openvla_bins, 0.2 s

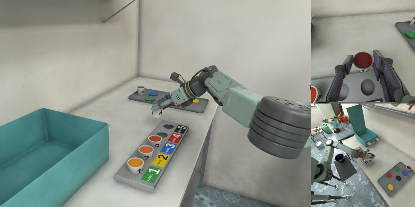R 15 10 904, -71 37 60, 52 -30 80, 46. Base. Camera 459, 5 -92 -38

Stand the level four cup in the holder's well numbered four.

137 144 97 127 126 126 95 128 128 128
